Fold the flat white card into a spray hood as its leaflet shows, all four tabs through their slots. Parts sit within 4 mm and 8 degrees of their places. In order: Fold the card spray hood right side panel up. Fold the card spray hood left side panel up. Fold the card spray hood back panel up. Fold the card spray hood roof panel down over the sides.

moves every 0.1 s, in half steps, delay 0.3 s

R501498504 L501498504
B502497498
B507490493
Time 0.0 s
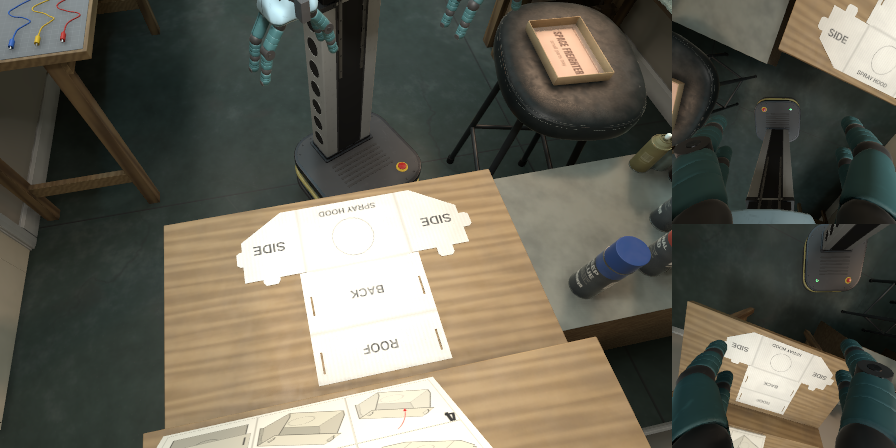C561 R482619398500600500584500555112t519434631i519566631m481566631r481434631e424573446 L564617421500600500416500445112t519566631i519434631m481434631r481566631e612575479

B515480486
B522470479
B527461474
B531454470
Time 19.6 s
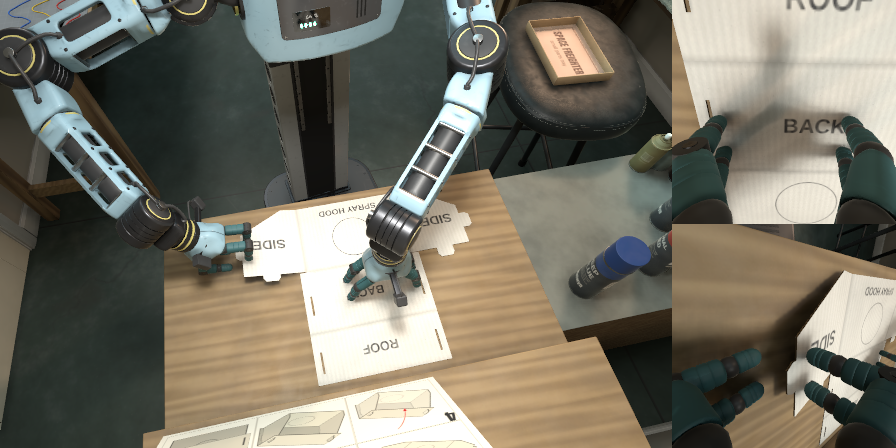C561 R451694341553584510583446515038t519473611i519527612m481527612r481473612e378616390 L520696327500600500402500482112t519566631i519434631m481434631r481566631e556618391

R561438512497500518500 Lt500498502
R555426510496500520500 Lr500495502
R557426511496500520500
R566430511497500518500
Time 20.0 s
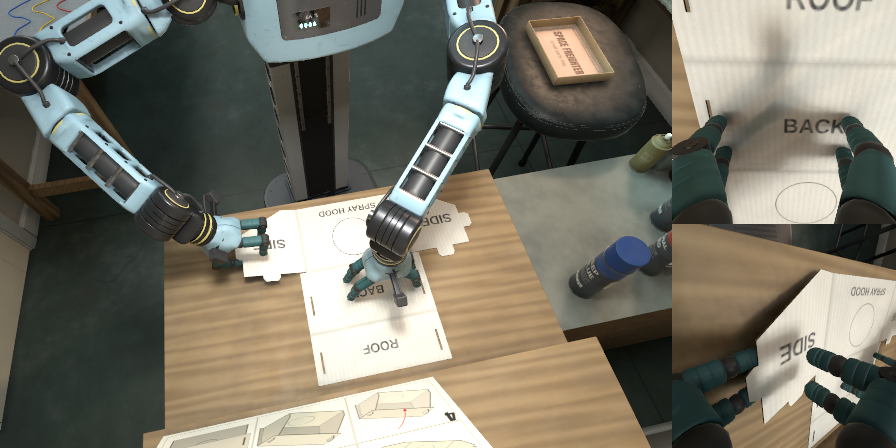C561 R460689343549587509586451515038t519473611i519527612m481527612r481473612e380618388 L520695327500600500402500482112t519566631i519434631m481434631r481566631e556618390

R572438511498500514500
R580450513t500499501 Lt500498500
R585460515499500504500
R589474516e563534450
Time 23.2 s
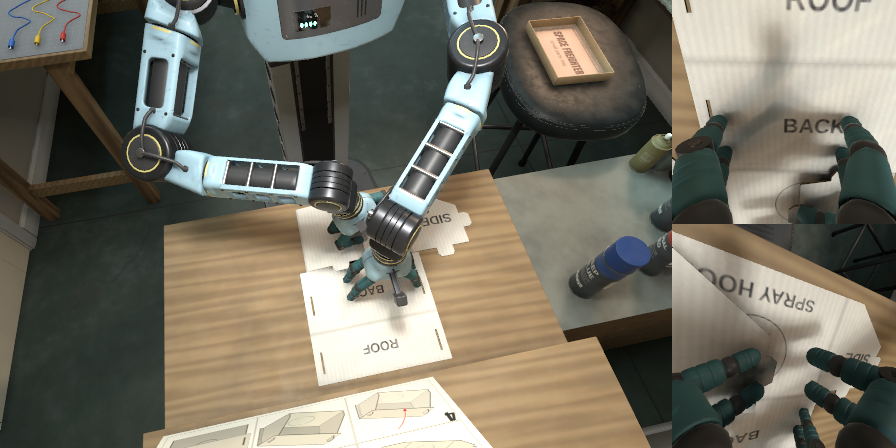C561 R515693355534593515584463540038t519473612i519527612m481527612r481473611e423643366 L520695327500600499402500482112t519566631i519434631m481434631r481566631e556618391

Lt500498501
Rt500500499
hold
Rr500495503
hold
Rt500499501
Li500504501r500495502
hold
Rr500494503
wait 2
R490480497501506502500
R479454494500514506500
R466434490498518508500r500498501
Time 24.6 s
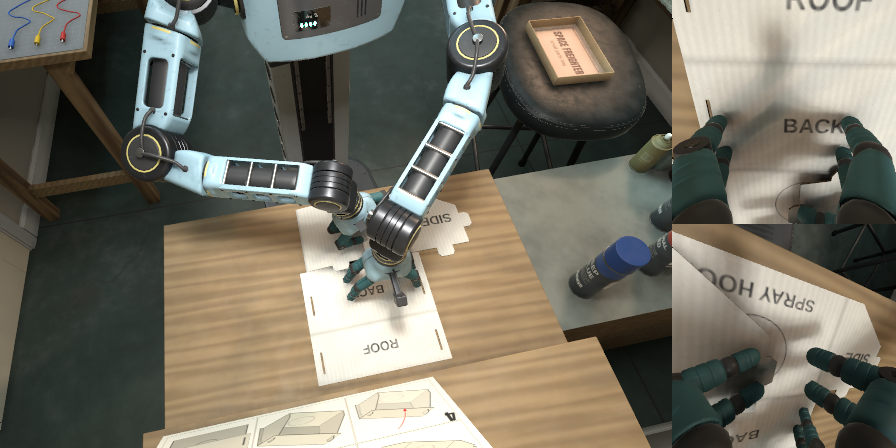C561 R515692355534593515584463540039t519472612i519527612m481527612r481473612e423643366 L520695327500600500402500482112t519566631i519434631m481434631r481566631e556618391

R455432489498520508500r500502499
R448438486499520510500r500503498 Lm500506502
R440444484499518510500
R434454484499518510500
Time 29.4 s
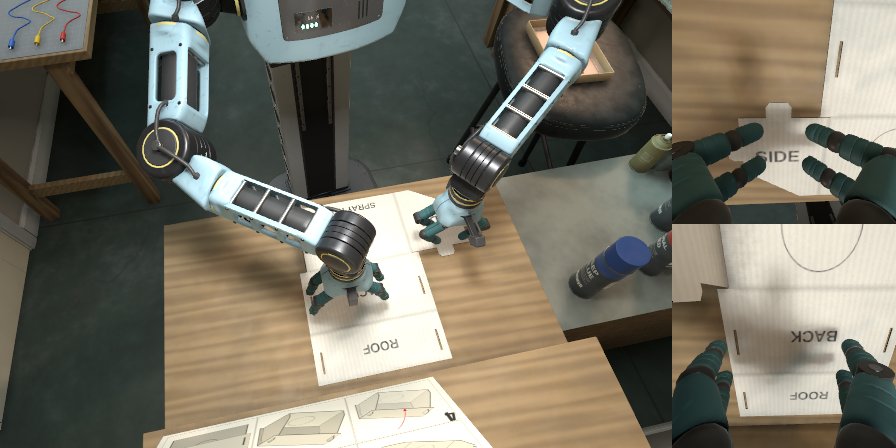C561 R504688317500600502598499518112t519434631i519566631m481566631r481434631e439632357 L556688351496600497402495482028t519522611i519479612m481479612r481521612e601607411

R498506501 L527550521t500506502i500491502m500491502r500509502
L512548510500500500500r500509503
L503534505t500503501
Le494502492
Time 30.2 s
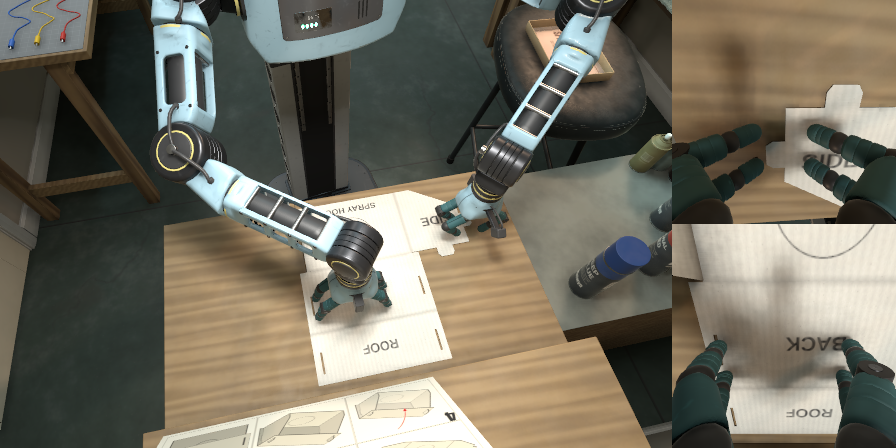C561 R505693317500600500598500518112t519434631i519566631m481566631r481434631e440633358 L566698357494600498402494482038t519527612i519473612m481473611r481527611e607611418

hold
R497498503 L498500501
R495498503
hold
L498498501
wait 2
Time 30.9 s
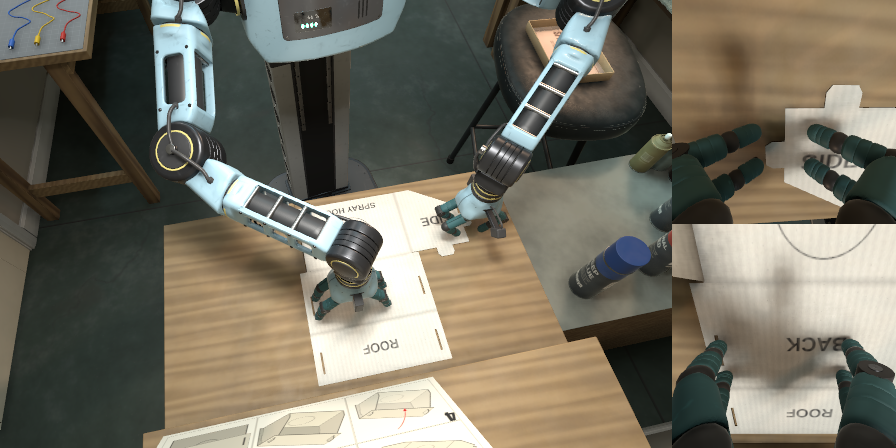C561 R504693317500600500598500518112t519434631i519566631m481566631r481434631e440633358 L566698357494600497402494482038t519527612i519473612m481473611r481527611e606610417

R499502502
R499510502
R501516502
R499518502
R499518504
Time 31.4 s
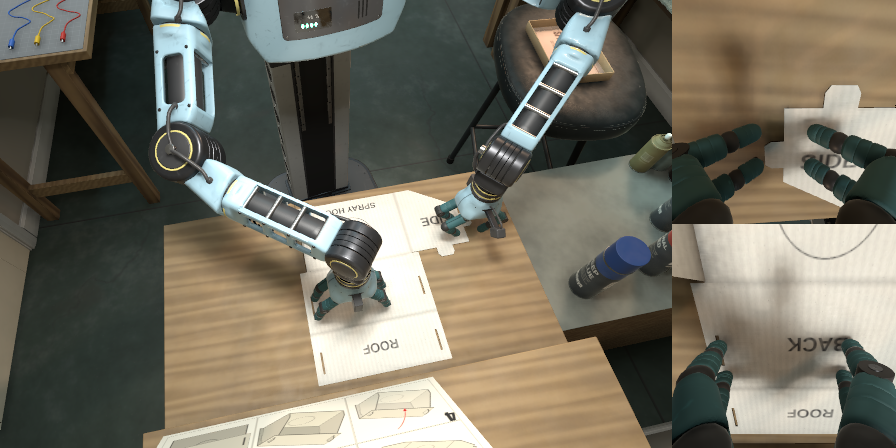C561 R504694317500600500598500518112t519434631i519566631m481566631r481434631e440633358 L566698357494600497402494482038t519527612i519473612m481473611r481527611e606610417

R497520503
R498518501
R498516501i500499501m500499500
hold
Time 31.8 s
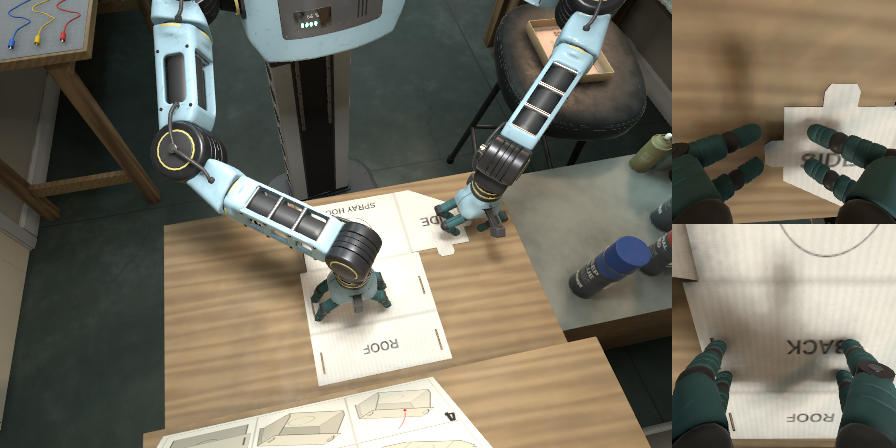C561 R505695317500600499598500518112t518433631i519567631m481567631r481433631e440634358 L566698358494600497402494482038t519527612i519473612m481473611r481527611e606610417

hold
L499502498
Ri500498500 L499506498
Rt500502501r500502501 L497510495
R497514503 L495510496
Rm500499500 L494508498
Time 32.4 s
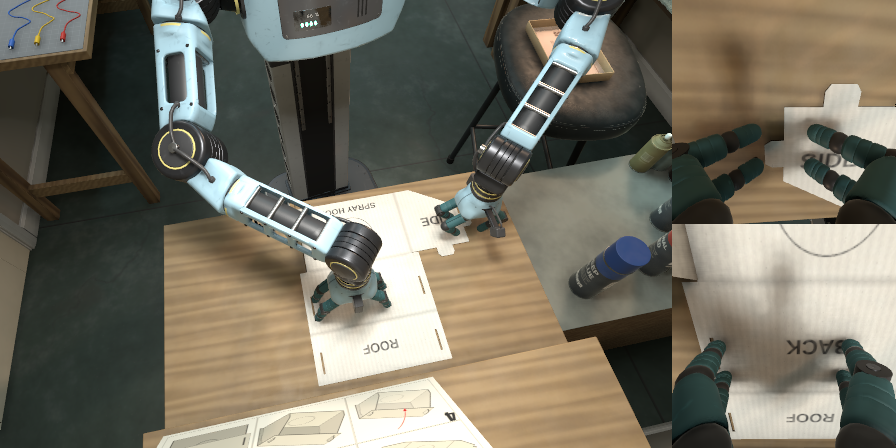C561 R505695317500600500598500518112t519433631i519567631m481566631r481433631e441634359 L566698357494600497402494482038t519527612i519473612m481473611r481527611e606610417

L492504498
Rt500503501i500498501r500503501 L490502499
Rm500499501 L490502499m500499501
L490502499
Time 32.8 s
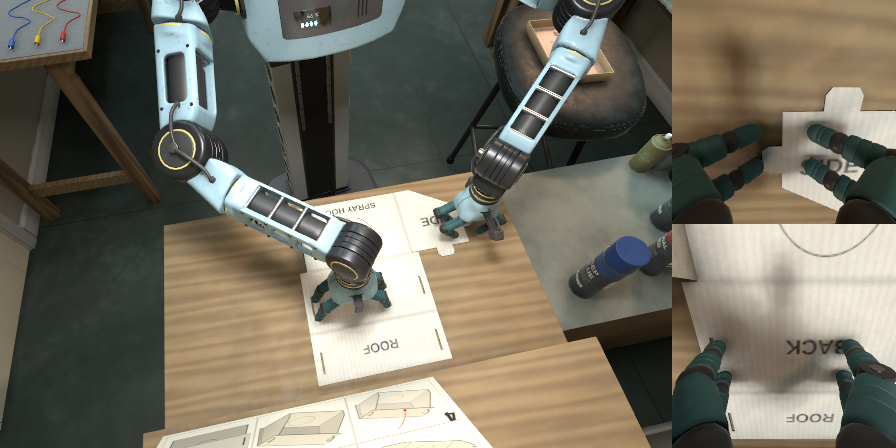C561 R505695317500600499598500518112t519433631i519566630m481566631r481433631e441634359 L565700357494600497402494482039t519527612i519473612m481473611r481527611e605611416

Rr500503501 L490502499
Rt500503501i500498502
L492502498
R498516501
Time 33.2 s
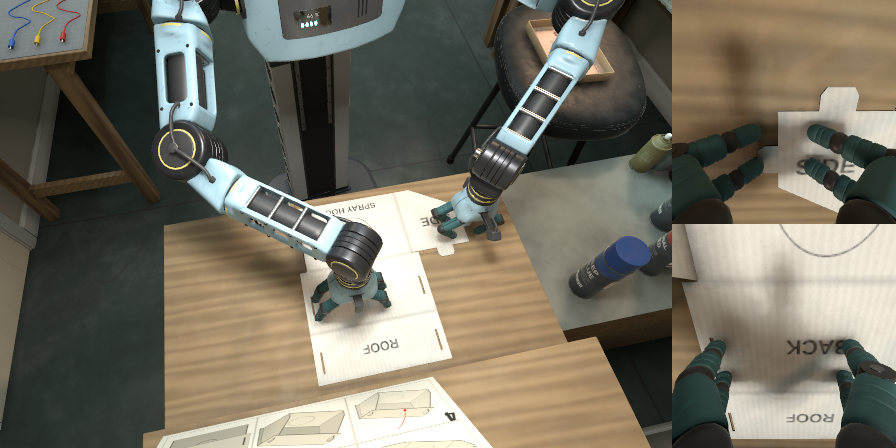C561 R505695317500600499598500518112t518433631i519567630m481566631r481433631e440634358 L564699357495600498402494482039t519527612i519472612m481473612r481527611e605611415

hold
Ri500497501m500498501r500503502
hold
Rt500503502r500504502 L494502498m500501499
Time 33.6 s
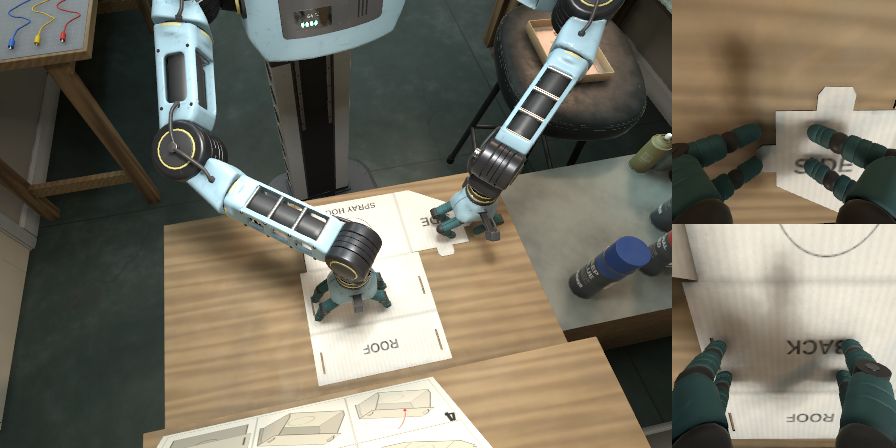C561 R505695317500600500598500518112t518434631i519567631m481566631r481433631e440634359 L564699357495600498402494482039t519527612i519472612m481471613r481527611e605611415

L494498498
Rt501504502 L494492498
L494486498m500502498
R497514503 L494478498
Rt500504501r500505501 L492470498
L490460499m500503497
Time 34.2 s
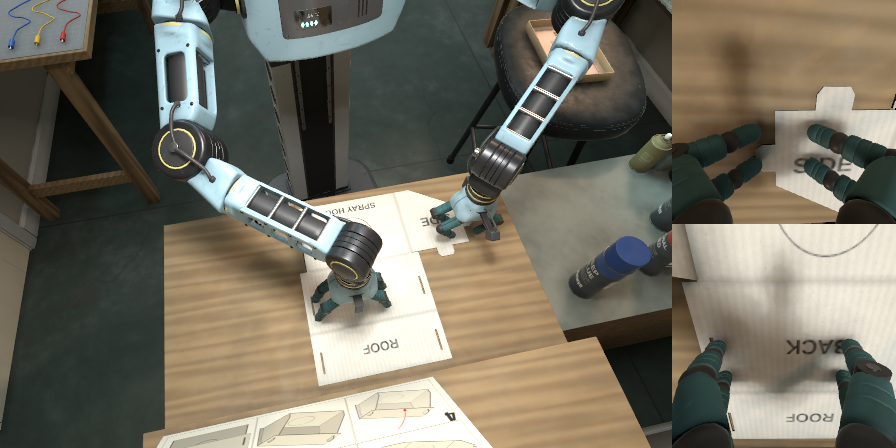C561 R505695317500600500598500518112t519433631i519566631m481566631r481433631e441634359 L564699357494600498402494482039t519527612i519472612m481471613r481527611e605611415

Rt500504501m500498500 L486450498
L480444496m500504497
Ri500497500 L475438494m500504496
L467436492
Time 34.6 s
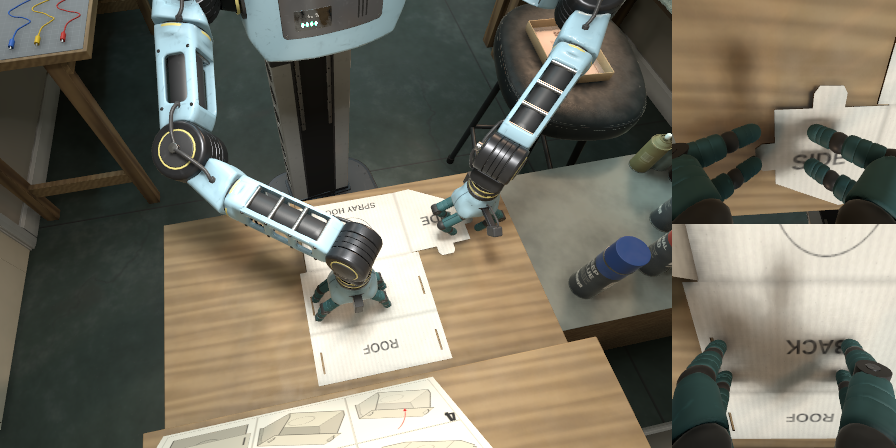C561 R505695317500600500598500518112t519434631i519566631m481566631r481434631e440634358 L563693357494600497402494482039t519527612i519472612m481471613r481527611e606608416

R498514501m500498501 L461436492m500504496
R498516501t500505502i500497501r500505502 L457444491m500504496
L457452491
L474466496498500506500
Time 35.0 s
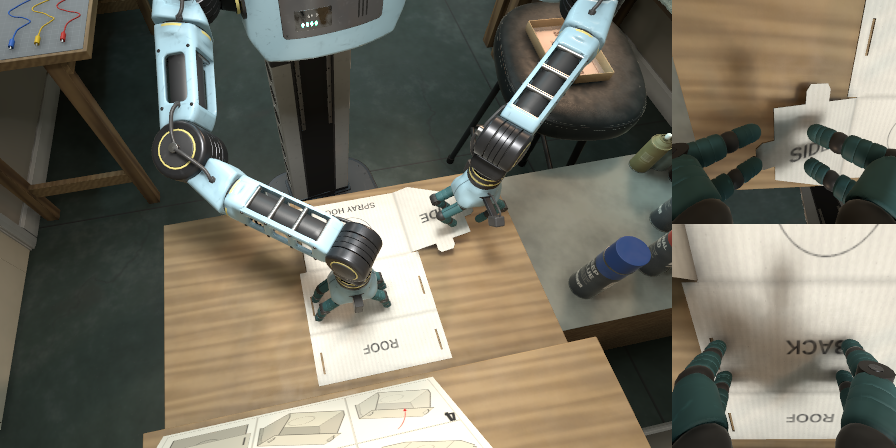C561 R505695317500600500598500518112t519433631i519566630m481566631r481433630e440634358 L560682356495600497402494482039t519527612i519472612m481472612r481527611e605604416

Ri500497502 L502482507498500514500
L530502519497500524500m500501499
L544520528497500532500m500499502
Ri500496502m500497502r500505502 L543538530495500538500m500497503
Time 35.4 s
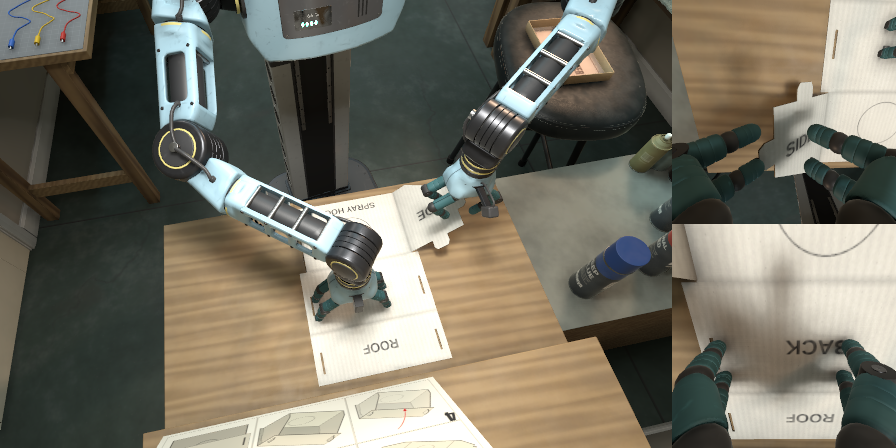C561 R505695317500600499598500518112t519433631i519566630m481566631r481433631e441634359 L555675355494600497402494482039t519527612i519472612m481474610r481527611e604601414

R498514501i500495502 L540550527494500540500
L534562520494500540500
L528572512492500539500
L519574508494500536500
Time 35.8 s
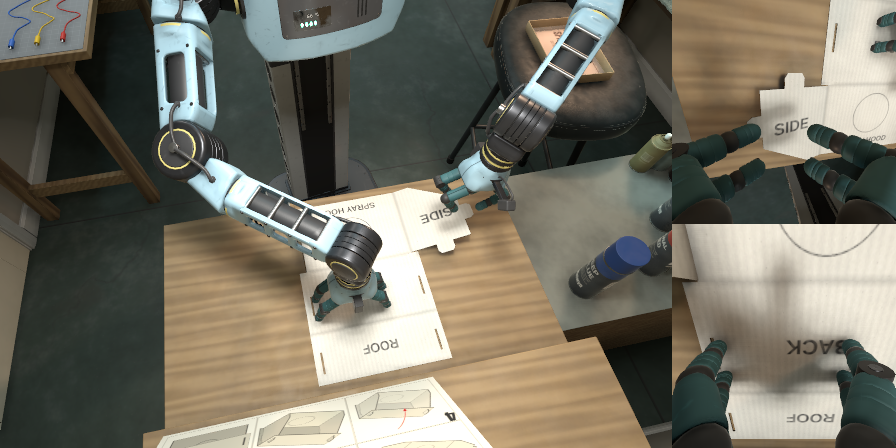C561 R505695317500600499598500518112t519434631i519567631m481567631r481434631e441634358 L560677359477597495404476483039t519527612i519472612m481474610r481527611e611605425

L513566504493500529500
Rm500497501 L508546500496500520500
Ri500495502r500505503
L500508500499498504500
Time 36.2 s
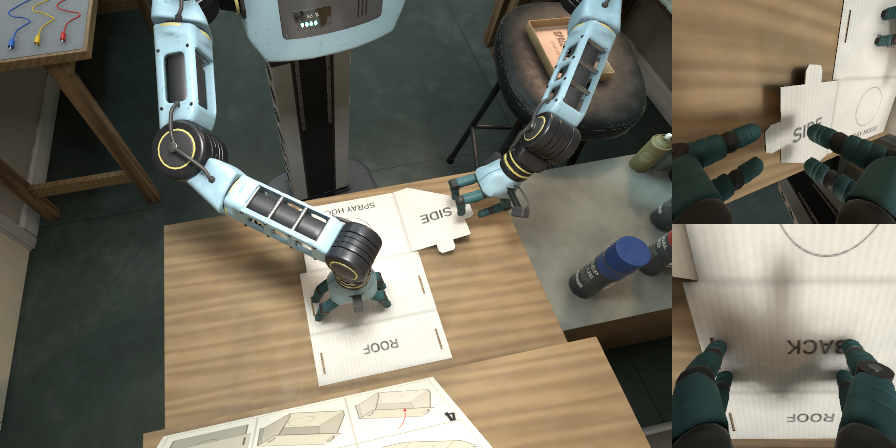C561 R505695317500600499598500518112t519434631i519567631m481567631r481434631e440634358 L565689362454589492413454484039t519527612i519472612m481473612r481527611e615614434

Rm500496501
hold
Rm500497501
Rr500506501
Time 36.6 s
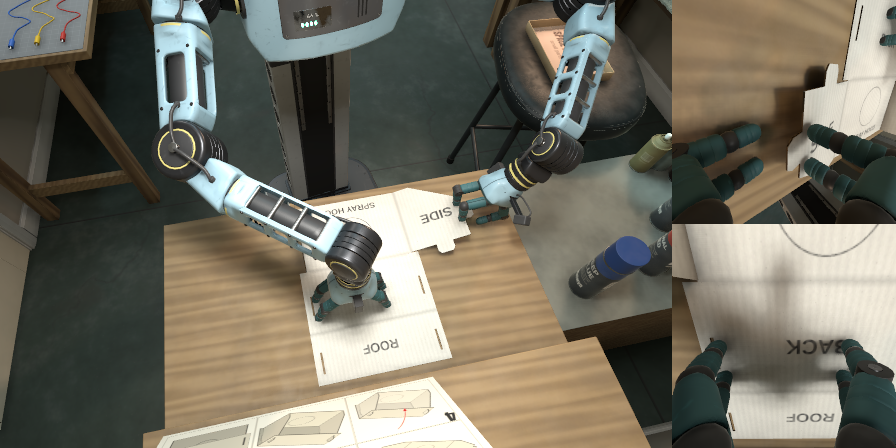C561 R505695317500600499598500518112t519434631i519566631m481566631r481434631e441634358 L566694362446584490417446485039t519527612i519472612m481473612r481527611e614618435

hold
L497500497
hold
hold
hold
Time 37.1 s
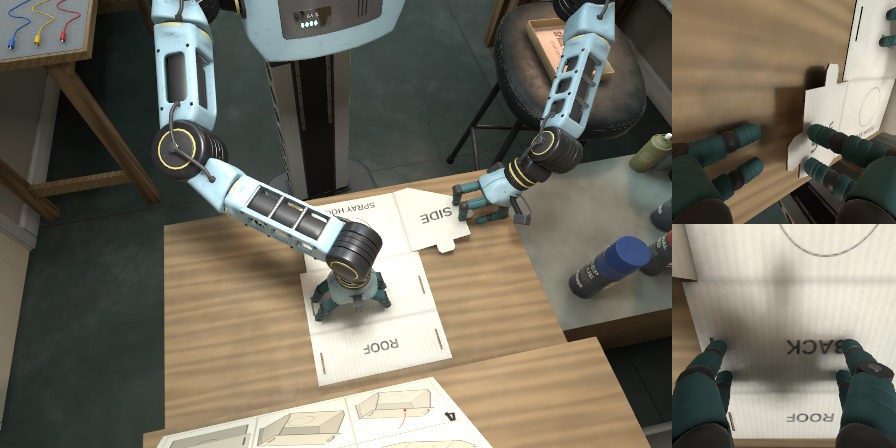C561 R505695317500600499598500518112t519434631i519566631m481566631r481434631e441634358 L565694362446584490418445485039t519527612i519472612m481473612r481527611e614618435

L468498497e495494482
L438492492501500498500
Ri500495502 L426468488503500490500
L434444489503500482500
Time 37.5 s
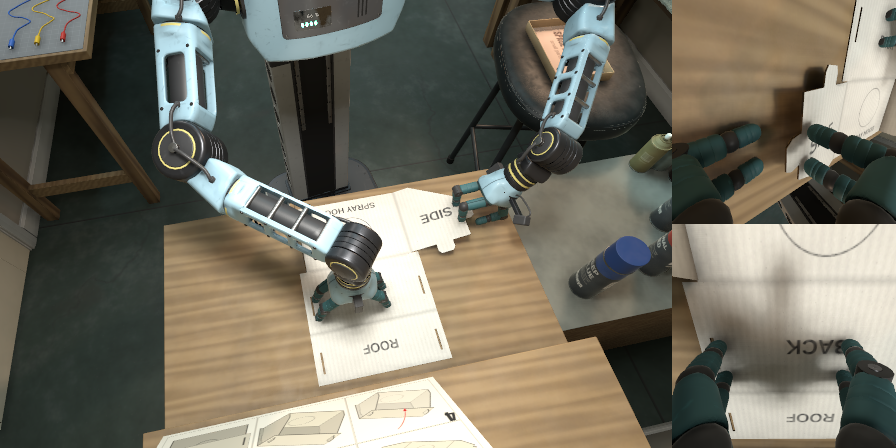C561 R505695317500600500598500518112t519434631i519566631m481566631r481434631e441634358 L565694362446584490418445485039t519527612i519472612m481473612r481527611e614617434

L443428489504500480500
Ri500494502 L442424491504500480500
L436428489503500482500
L429434487503500484500
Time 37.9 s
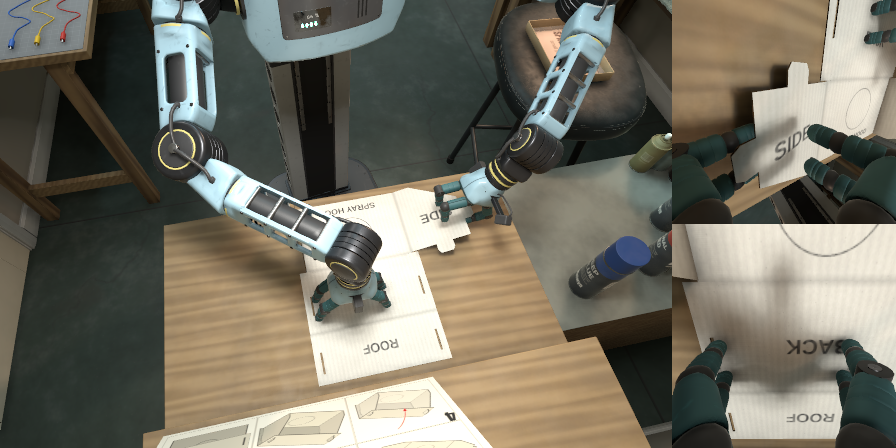C561 R505695317500600500598500518112t519434631i519566631m481566631r481434631e441634358 L554688360452587491414451484039t519527612i519472612m481473612r481527611e612612428

Rm500496501 L421446485503500489500
L415456483
L411470484
Rm500496502r500505503 L407480483e452486444
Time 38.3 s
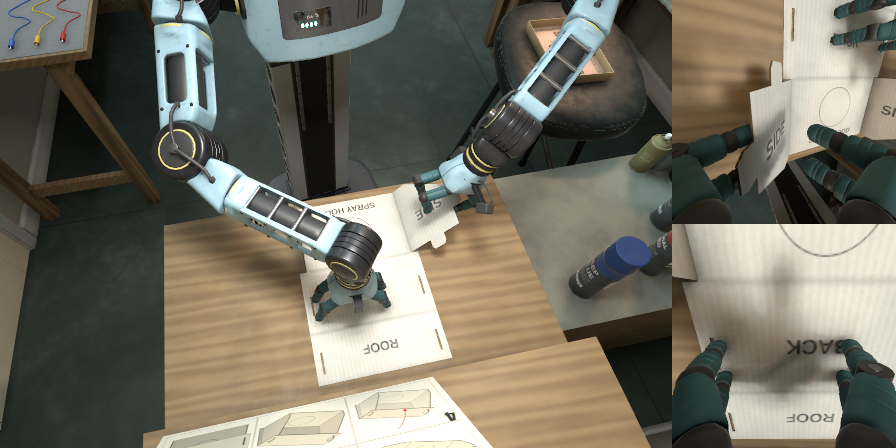C561 R505695317500600500598500518112t519434631i519566631m481566631r481434631e441634358 L543676358462592492409461483039t519527612i519472612m481472612r481527611e608606419

L407496483e446494442
L406510485e443498445
L409524483
L413536484
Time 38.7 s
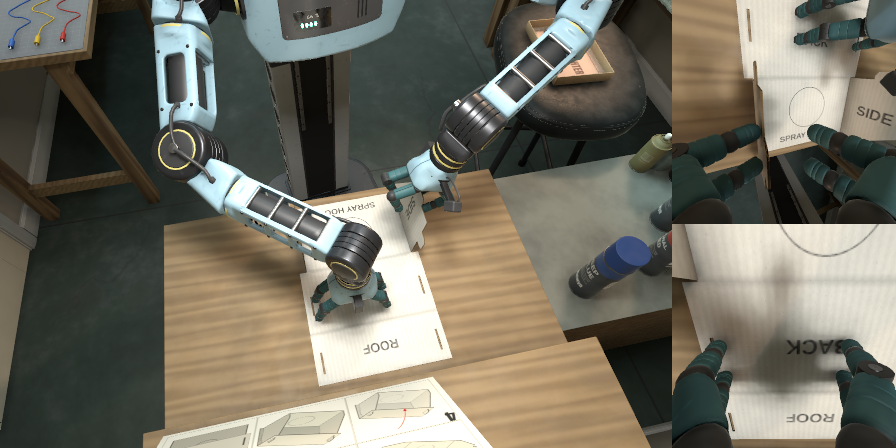C561 R505695317500600500598500518112t519434631i519566631m481566631r481434631e441634358 L529671356463593493409463483039t519527612i519472612m481472612r481527611e602604412

L421548485
Rr500506501 L429560487
L438572490
L448576491
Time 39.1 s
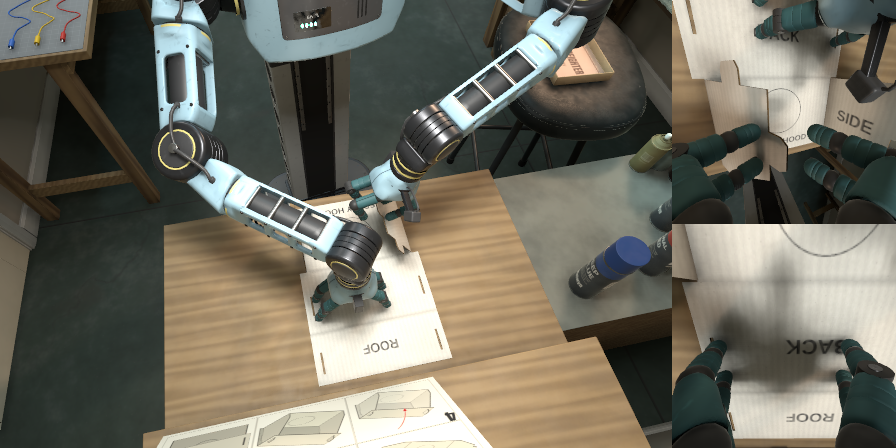C561 R505695317500600499598500518112t519434631i519566631m481566631r481434632e441634358 L513674353464593494409463483039t519527612i519472612m481472612r481527611e591605402

L464570494
Ri500494503 L478556496
Rr500505502 L490536497
hold
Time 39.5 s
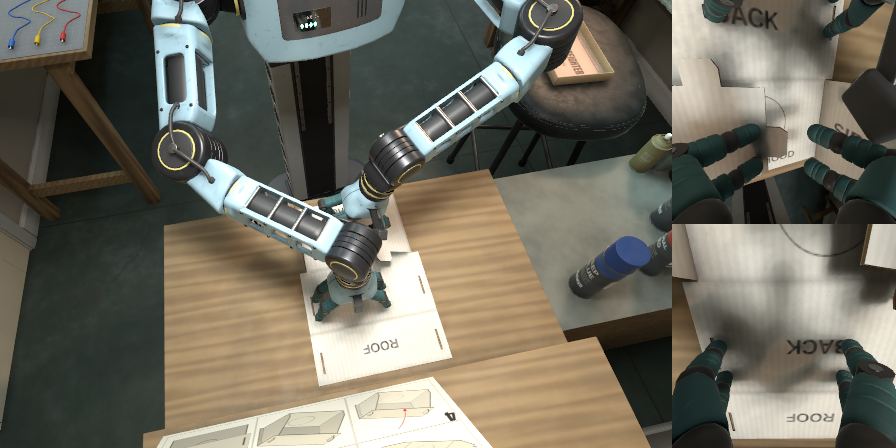C561 R505695317500600499598500518112t519434631i519566631m481566631r481434631e441634358 L500687351463593494409463483039t519527612i519472612m481472612r481527611e579613396

L500506500
Ri500494502
hold
hold
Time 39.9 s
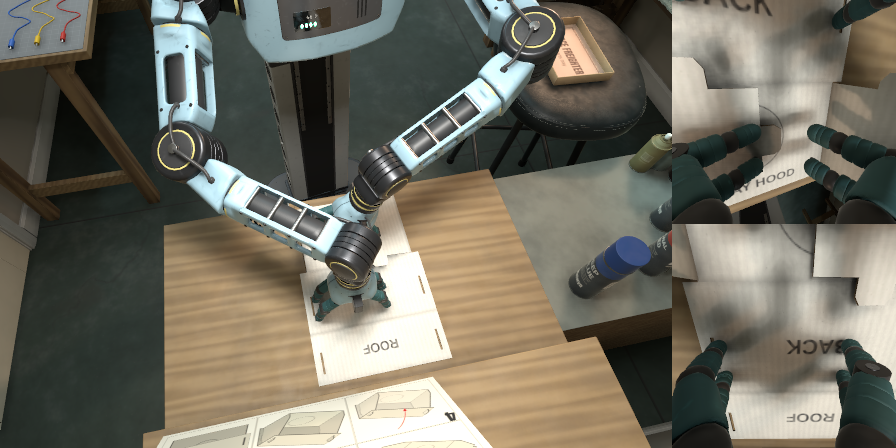C561 R505695317500600500598500518112t519434631i519566631m481566631r481434631e440634358 L498693350463593493409463483038t519527612i519473612m481473612r481527611e577616395

Ri500494502
hold
Rt500504502
hold
Lm500499501
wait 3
Li500499501
Ri500494501
Rm500496501
hold
Rt500505501i500494502
hold
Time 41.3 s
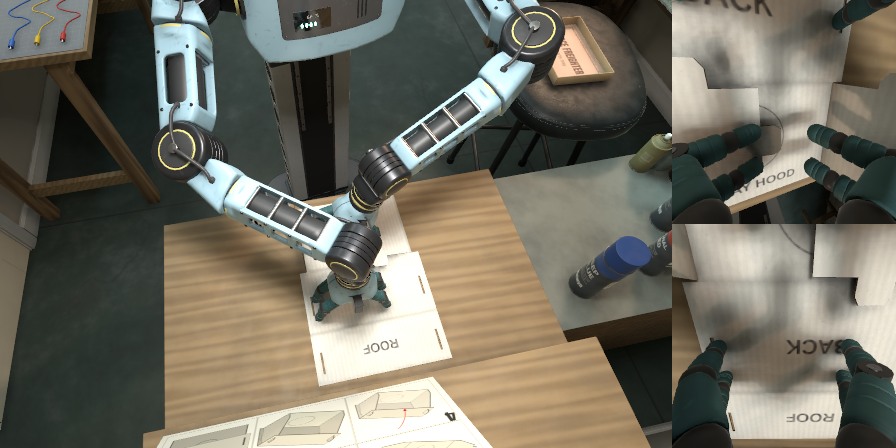C561 R505695317500600500598500518112t519434631i519566631m481566631r481434631e441634358 L498693350463593493409463483039t519527612i519473612m481473612r481527611e577615395

hold
Rr500505503
Ri500494503 Lm500499501
hold
Rt500504502r500505502
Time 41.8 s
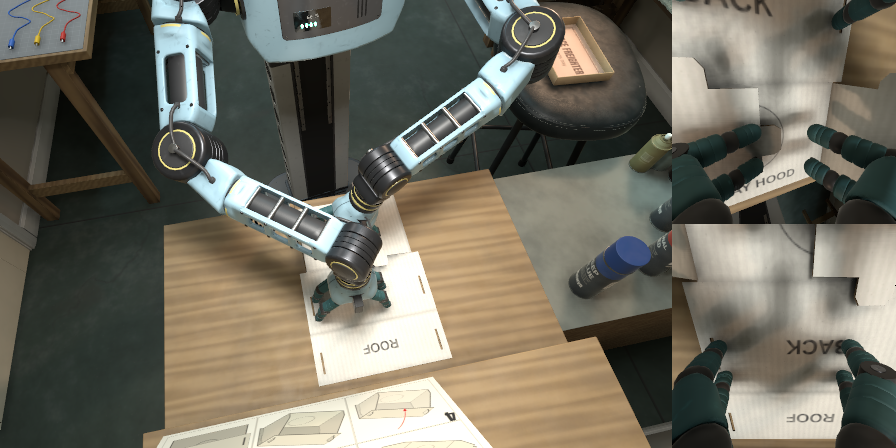C561 R505695317500600499598500518112t519434631i519566630m481566631r481434631e441634358 L498693350463593493409463483039t519527612i519473612m481473612r481527611e577615395

Rm500496502
Li500498501
hold
Rr500505501
Lm500498501
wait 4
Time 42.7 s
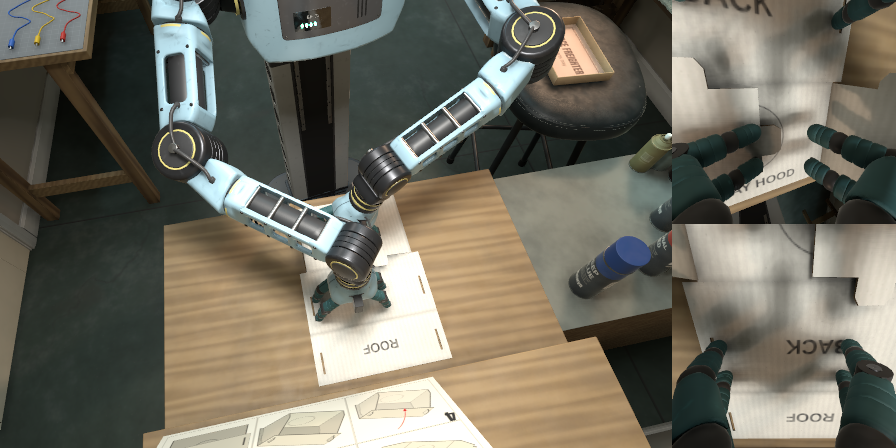C561 R505695317500600500598500518112t519434631i519566631m481566631r481434631e441634358 L498693350463593493409463483039t519527612i519473612m481473612r481527611e577615395

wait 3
L511478503501500498500t500497498i500502498m500502498r500497498
L524452505500500494500i500503498m500503498
Rt500503501 L538434507500500492500t500497498r500497498
L545432509503502490500t500497499i500503499m500503499r500497499
L553436510503502490500t500497499i500503499m500503499r500496499
L561442512503500490500t500494499i500503499m500504499r500496499
